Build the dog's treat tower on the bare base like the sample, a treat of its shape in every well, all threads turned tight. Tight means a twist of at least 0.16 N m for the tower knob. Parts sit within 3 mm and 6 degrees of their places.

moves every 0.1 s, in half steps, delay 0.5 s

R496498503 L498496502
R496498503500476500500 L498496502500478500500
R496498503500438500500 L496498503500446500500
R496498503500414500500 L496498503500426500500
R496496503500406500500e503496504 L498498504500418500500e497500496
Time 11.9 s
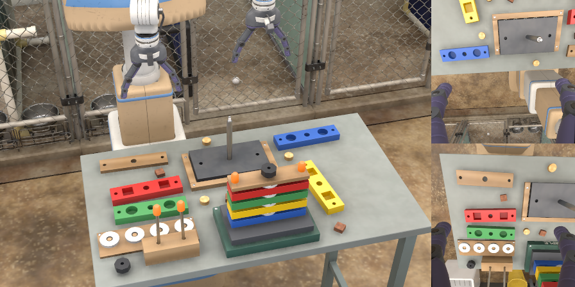C540 R454754610500600500598500521126t500426646i500574647e406672633 L528741632500600500402500479126t500575646i500426647e552656679

R496498503500406500500e502506500 L497496506500432500500
R496498503500402500500 L496498514500456498500
R496498503500404500500e506502503 L495500522500470498500e505500507
R498496504500402500500e504506500 L494502532500468500500e510500513
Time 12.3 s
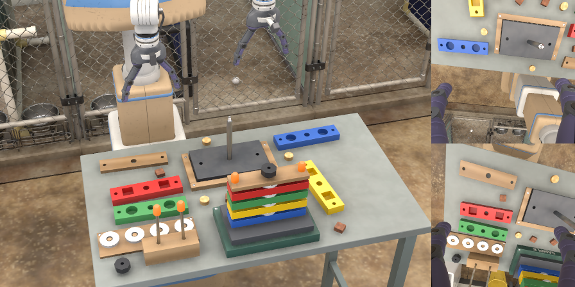C540 R454754610500600500588500548126t500426646i500574647e406671633 L528741632500600500410500456126t500575646i500426647e552657679

R496498503500404500500 L494502536500462500500
R496498503500406500500e506502503 L494502536500462500500
R489496511500424500500 L494502536500460500500
R475494521500452498500 L494502536500460500500
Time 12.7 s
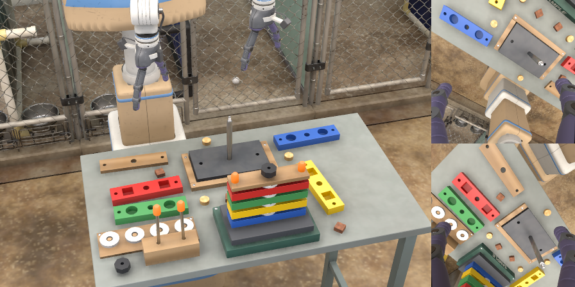C540 R454754610500600500530500595126t500426646i500574647e406670634 L528741634500600500438500421126t500575646i500426647e553657680

R457492539500468498500 L494502536500462500500
R439490553500468500500 L492500533500462500500
R432488562500464500500e435466486 L494502536502462500500
R430488566500460500500e436464492 L495502538502460500500
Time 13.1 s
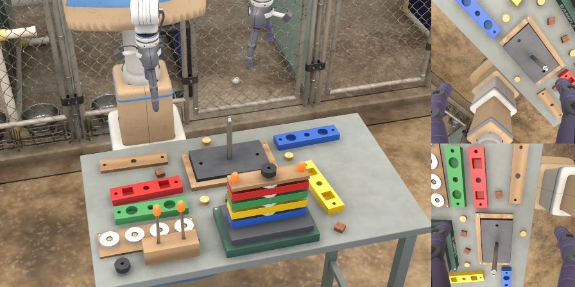C540 R454754610500600500471500596126t500426646i500574647e406670634 L528742640500600500459500409126t500575646i500426647e556657683

R429488568502460502500 L495502538500460500500
R430490566502462502500 L494502534500460500500
R430490564502462502500 L494502530500466500500
R430488564502460500500 L495500524500472500500
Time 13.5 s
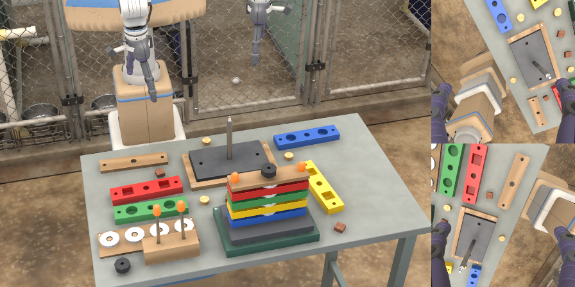C540 R445753618500600499447501585126t500426646i500574647e396666629 L527743647500600499486499401126t500575646i500426647e559659687

R439488557502466500500 L496498516500484500500
R450492544502474502500 L497498508502494500500
R468496528502484502500
R486498512 L498498502
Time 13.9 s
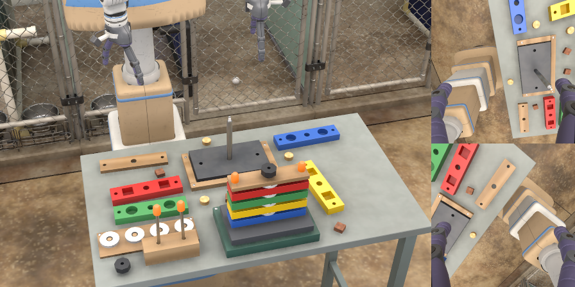C540 R431751632500600499425501567126t500426646i500574647e382660628 L527744654500600500514500401126t500575646i500426647e562660691

hold
hold
hold
hold
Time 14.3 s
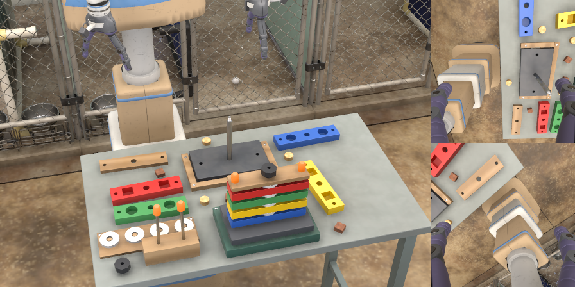C540 R420749642500600499412501548126t500426646i500574647e373657628 L526745656500600500524500403126t500575646i500426647e564661692

R496496503 L496496503
R495494505 L493494505
hold
hold
hold
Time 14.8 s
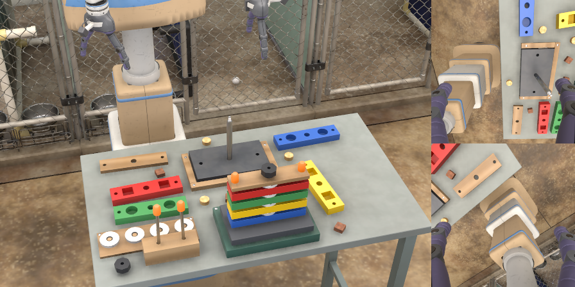C540 R419749643500600500412500547126t500426646i500574647e372656628 L526745656500600500524500403126t500575646i500426647e563661692

B500502500
B501512500
R498498502 B501526501
B502539502
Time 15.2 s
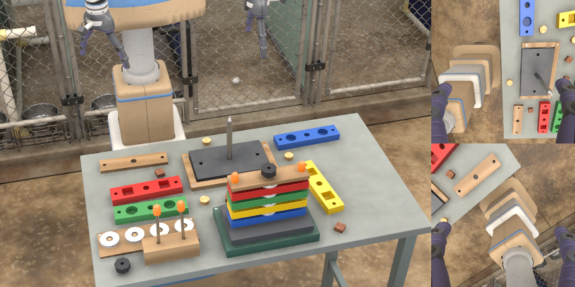C540 R419749643500600500412500547126t500426646i500574647e372656628 L526744657500600500524500403126t500575646i500426647e563661692

B502543502
B502537501
B501526501
B502513501
B507509501
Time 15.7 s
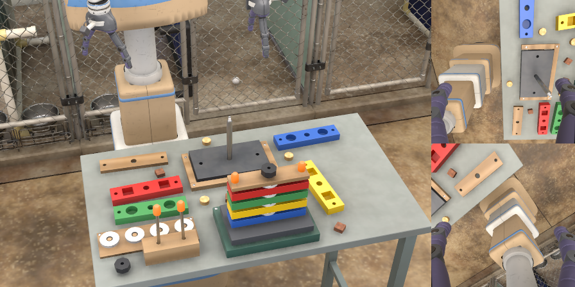C540 R422749643501600500412501547126t500426646i500574647e377656629 L529744657500600500524500403126t500575646i500426647e568661693

B516516500
B526527501
B533536501
B537541502
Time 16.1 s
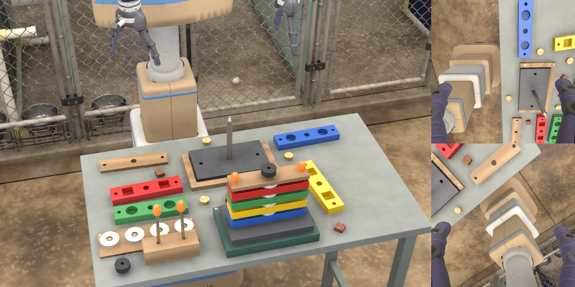C540 R441749646499600500412499547126t500426646i500574647e392656631 L548745661499600500525500403126t500575646i500426647e583661696

B538541502
B534537502
B529531501
B520522501
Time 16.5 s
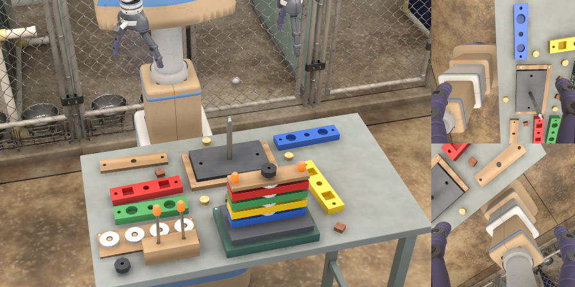C540 R445749642501600500412501547126t500426646i500574647e400656627 L551744656501600500525500403126t500575646i500426647e591661691

B511511500
hold
hold
hold
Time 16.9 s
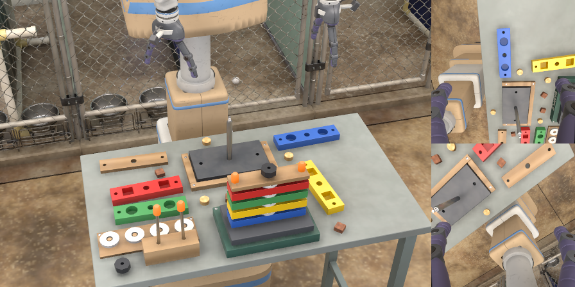C540 R468749630500600500411500546126t500426646i500574647e420656615 L575745645499600500525501403126t500575646i500426647e611661681

hold
hold
hold
hold
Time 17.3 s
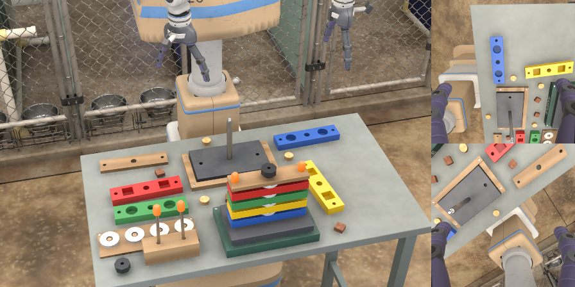C540 R474749626500600500411500546126t500426646i500574647e426656611 L581744641500600500525500403126t500575646i500426647e617660677

hold
hold
hold
L498498502
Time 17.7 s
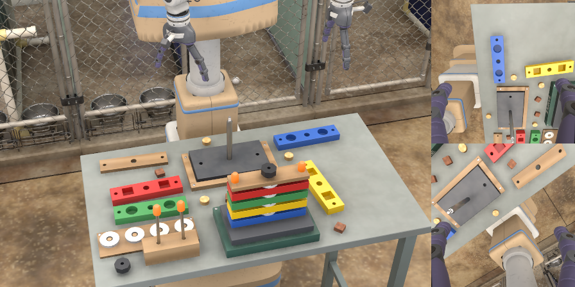C540 R474749626500600500411500546126t500426646i500574647e427656611 L580744641500600500525500403126t500575646i500426647e618661677

R498504502e499516494 L498504502e503516494
R498514502e499532490 L498514502e507536491
R496526502e499546490 L498524502e507550491
R496534502e499554490 L498532502e505558491
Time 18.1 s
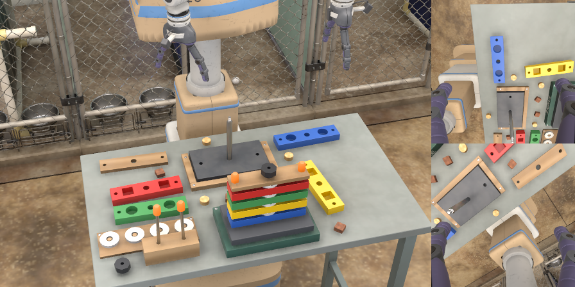C540 R474749626500600500411500546126t500426646i500574647e427656611 L580744641500600500525500403126t500575646i500426647e617661677

R498542504e501560490 L496540502e505562491
R498550504e503566488 L496550503e503562490
R498550502e503562490 L498548504e501554492
R498544502e501556492 L498542502e500546496
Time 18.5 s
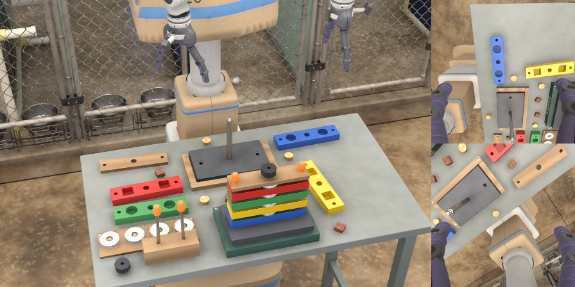C540 R474750626500600500411500546126t500426646i500574647e427659610 L580746641500600500525500403126t500575646i500426647e618664677

R498538502e498550496 L496536502e498540498
R496540503e498554496 L496540502e498544498
R496544503e501556494 L498544504e498546496
R498540502e501552494 L498540502e500544496
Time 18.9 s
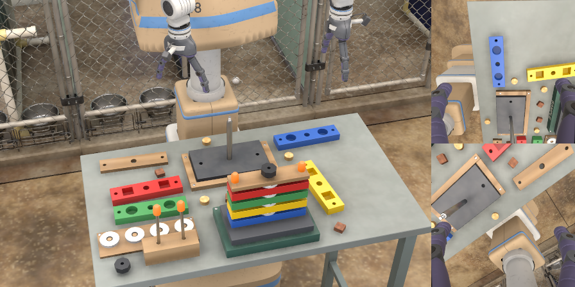C540 R474761626500600500411500546126t500426646i500574647e427674607 L580757641500600500525500403126t500575646i500426647e620679675

R498536502e500546496 L498536502e498540498
R498536502e500546498 L498534502e498540498
R498540504e500552496 L496538503e498544498
R498544502e501556494 L496542502e498546496
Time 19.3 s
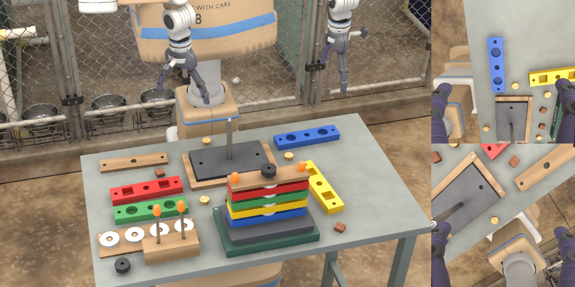C540 R474769626500600500411500546126t500426646i500574647e427683607 L580764641500600500525500403126t500575646i500426647e620686675

R498546502e501556494 L498544502e500546496
R498540502e500550496 L498538502e500542498
R496538503e500550496 L498540504e500544498
R496538503e500550496 L498538504e500544496
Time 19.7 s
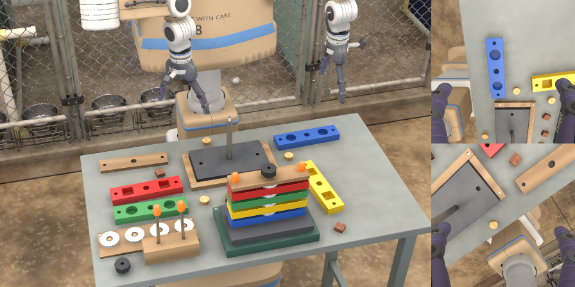C540 R474777626500600500411500546126t500426646i500574647e427693606 L581773641500600500525500403126t500575646i500426647e620695675

R498540502e500550496 L498538502e500542496
R498542502e500552496 L498540502e498542496
R498542502e501554494 L498542502e498546496
R498540502e501552494 L496540502e500544496
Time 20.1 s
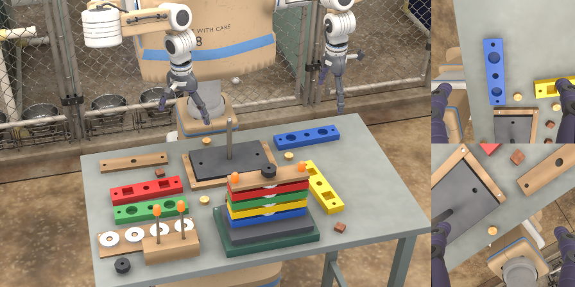C540 R474787626500600500411500546126t500426646i500574647e428704605 L580783641500600500525500403126t500575646i500426647e620704675

R498540502e501552494 L496538502e500542496
R498536502e501550494 L498534502e500540498
R498530502e500544496 L498528502e500538500
R498520502e498530498 L498520502e498528500
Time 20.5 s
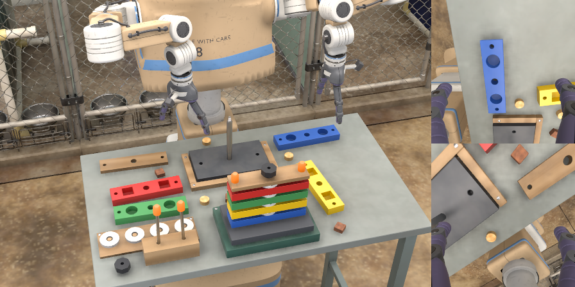C540 R474796626500600500411500546126t500426646i500574647e428714604 L580792641500600500525500403126t500575646i500426647e620713674

R498510502 Le498516498
R498500502 L498500502
hold
hold
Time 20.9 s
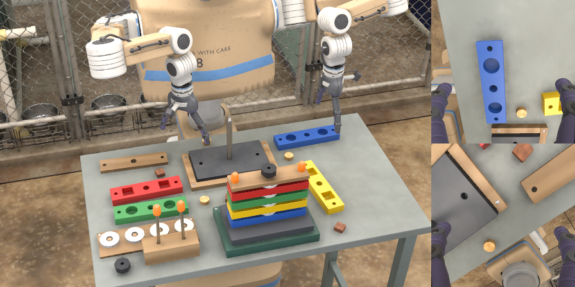C540 R474805626500600500411500546126t500426646i500574647e428727603 L580801641500600500525500403126t500575646i500426647e620723674

hold
L494500503500500504500t500493500i500507500
L489502505497500510500t500488500i500512500e506504515
L487506505496500514500t500488500i500512500e515506526
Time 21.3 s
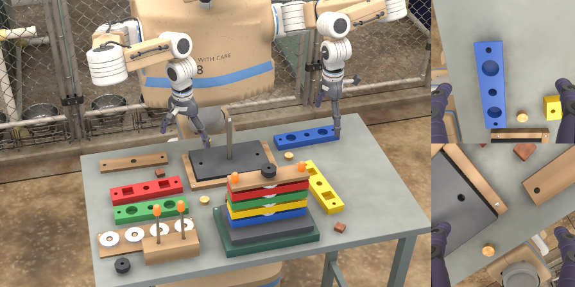C540 R474807626500600500411500546126t500426646i500574647e428728603 L580803641500600500525500403126t500575646i500426647e620725674

L483508506494500517500t500491500i500511500e519520528
L481512506493500521500t500493500i500511500
L479514506493500525500t500495500i500511500
L479514508493500527500t500495500i500511500
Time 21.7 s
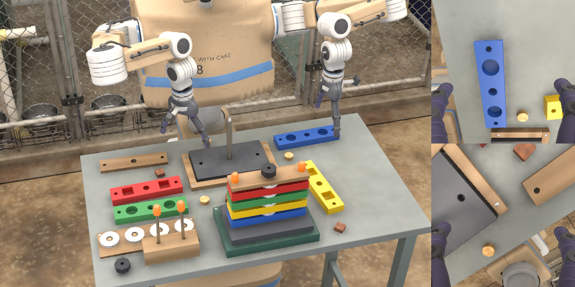C540 R474807626500600500411500546126t500426646i500574647e428728603 L580803641498600500525501403124t500571646i500430647e621726675

L479514508493500525500t500494500i500504500
L479516508493500525500t500493500i500504500
L481518508493500527500t500497500i500501500
L481518508493498527500t500496500i500514499
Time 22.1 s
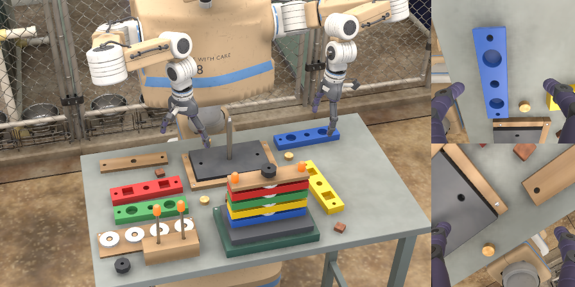C540 R474807626500600500411500546126t500426646i500574647e428728603 L576806642484599496525500403097t500558646i500444647e624729681

L483518506493498525500t500499500i500502500
L483518504493500523500t500497500
L487516505493500521500i500495500
L491514505496500518500
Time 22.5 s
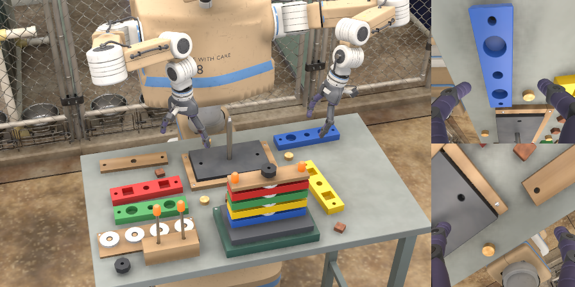C540 R474807626500600500411500546126t500426646i500574647e428728603 L572809643466594491525500403082t500551646i500452647e629738690

L496512503497500512500
L498506502497500506500
L498500502
hold
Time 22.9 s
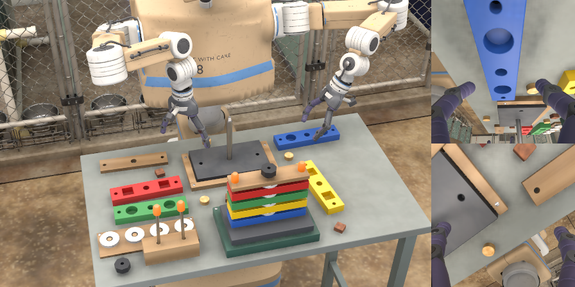C540 R474807626500600500411500546126t500426646i500574647e428728603 L568814644450585487525500403076t500549646i500456647e631746699

hold
R492494497502508498500e484490502
R485490488504518497500e465480506
R476486481507528495500e450476510
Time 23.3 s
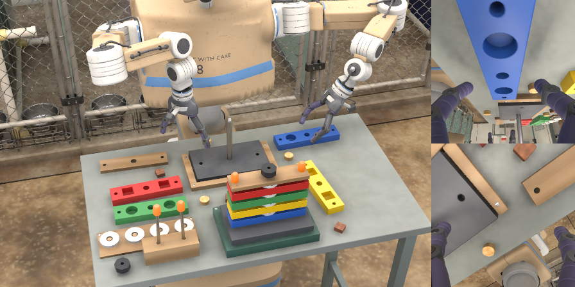C540 R474807626500600500411500546126t500426646i500574647e428728603 L568816644443581485525500403077t500548646i500454647e631749703

R473484477507532495500e441478509
R469482474509536493500e432478514
R469484474509538493500e433474520
R469484474507538493500e435478520
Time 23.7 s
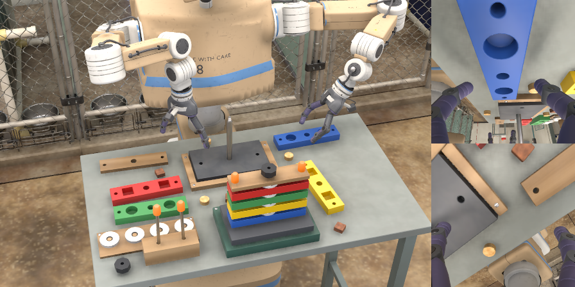C540 R473807625501600501413500550126t500426646i500574647e427728603 L568816644443581485526500403077t500548646i500454647e631750704

R469484474507536493500e438494517
R469484474505536491500
R469484474505536491500
R467482474505538491500
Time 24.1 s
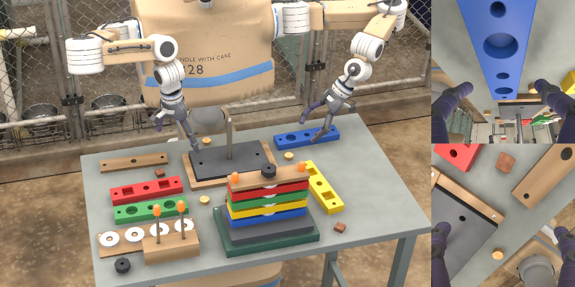C540 R468804620506600506427500569126t500426646i500574647e414723605 L568816644443581485525500403077t500548646i500454647e631750704

R467484474505538491500
R469484472503538490500
R469484472503538490500
R469484474501538490500
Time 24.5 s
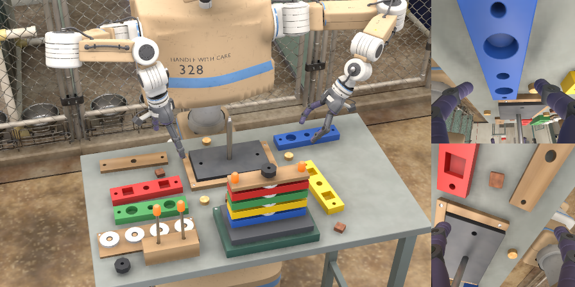C540 R462801614514599508448500586126t500426646i500574647e401721609 L568816644443581485526500403077t500548646i500454647e631750704

R469484476501538490500
R469484476499536490500
R469484474499538490500
R469484474499538490500
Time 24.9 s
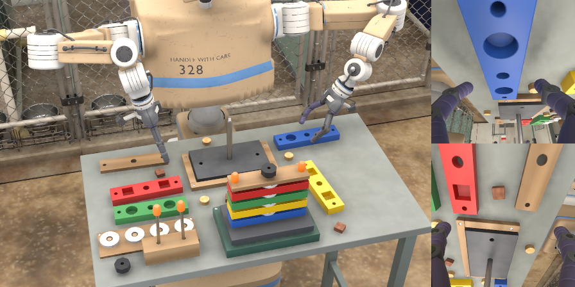C540 R455797608524597506477500597126t500426646i500574647e386725614 L568816644443581485526500403077t500548646i500454647e631750704

R471486474499536490500
R471490476497534490500e468510528
R472494479497532492500
R478500483497528494500
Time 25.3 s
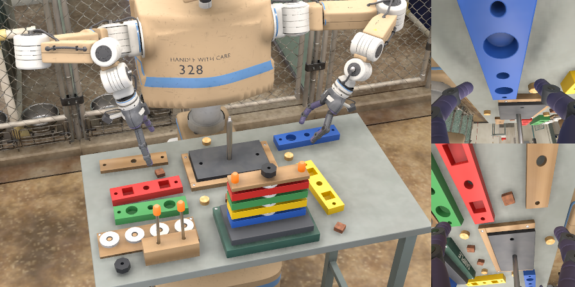C540 R450795603531595500500500600126t500426646i500574647e378727619 L568816644443581485526500403077t500548646i500454647e631750704

R487506490498520496500
R494504497498510498500
R498500500
hold
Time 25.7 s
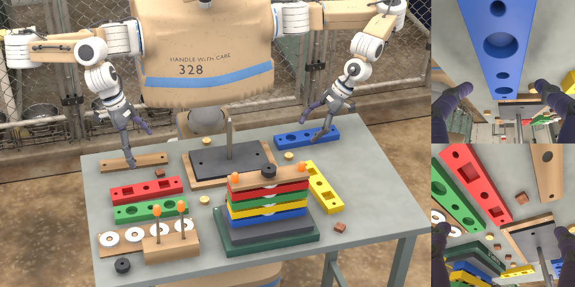C540 R444793597536593490526500597126t500426646i500574647e370731625 L568816644443581485526500403077t500548646i500454647e631750704

R500498502500500500500
L500500502t500494500i500506500
L498510502t500488500i500512500
L498522502i500512500
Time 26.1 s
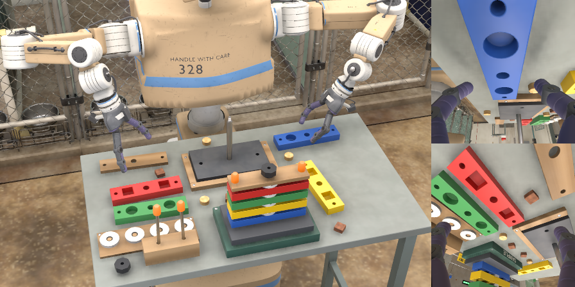C540 R442794594538591485538500593126t500426646i500574647e367733627 L568816644443581485526500403077t500548646i500454647e631749704

L498526502t500489500i500512500
L500526502t500492500i500507500
L500516502500500502500t500491498i500512498
Lt500481494i500527491
Lt500471489i500541482
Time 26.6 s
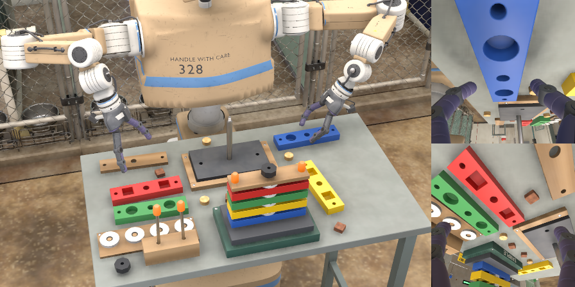C540 R442794594538591485538500593126t500426646i500574647e367733627 L567818644443581485525500403058t500538647i500463647e631750703

Lt500470488i500543480
Lt500470488i500544480
hold
hold
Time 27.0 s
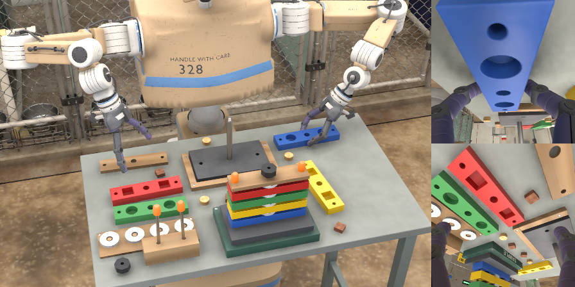C540 R442794594538591485538500593126t500426646i500574647e367733627 L567822644443581485525500403046t500531646i500469646e631751702

L498494502500500498500
L496476502
L492452497
L479430491
L461414485
L446404477500502500500
L437404474e489442442
